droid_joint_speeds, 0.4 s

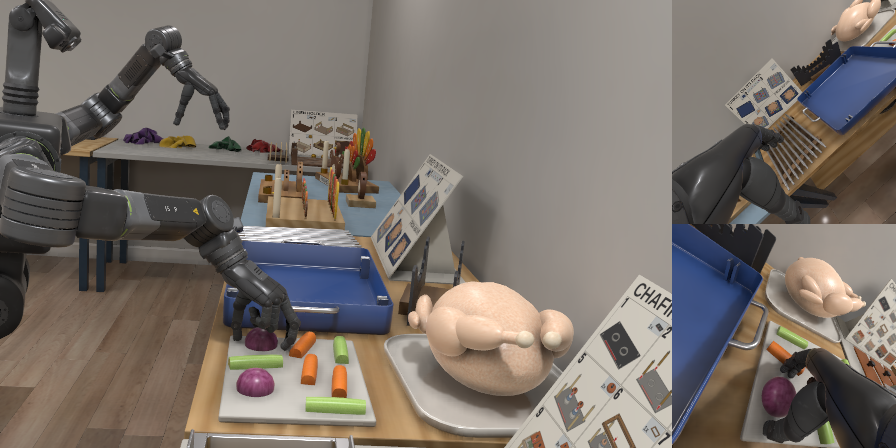R joints 122 85 -129 123 49 -69 80, 423 -421 887, 0 0 -100, 86 -51 0, 71, tips 15 4 124, 24 90 126, 6 90 125, -10 40 67, -21 39 59. L joints 105 64 -53 107 96 -98 20, 420 291 1184, 0 0 -100, -91 42 0, 96, tips 15 12 123, 21 -106 124, 4 -106 125, -13 -107 122, -28 -104 102. Torso joints 252. Base. Camera 113 -1554 1349, 35 91 -21, 94 -34 8

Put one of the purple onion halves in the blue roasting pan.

[0.00, 0.00, 0.00, 0.00, 0.00, 0.00, 0.00, 0.42, 0.000, 0.026, 0.000, 0.000, -0.025, 0.000, 0.000, -0.023, -0.001, 0.000, 0.000, 0.000, 0.000, 0.000, 0.000, 0.00, 0.00, 0.00, 0.00, 0.00, 0.00, 0.00, 0.00, 0.000, 0.000, 0.000, 0.000, 0.000, 0.000, 0.000, 0.000, 0.000, 0.000, 0.000, 0.000, 0.000, 0.000, 0.000, 0.000, 0.000, 0.000, 0.000]
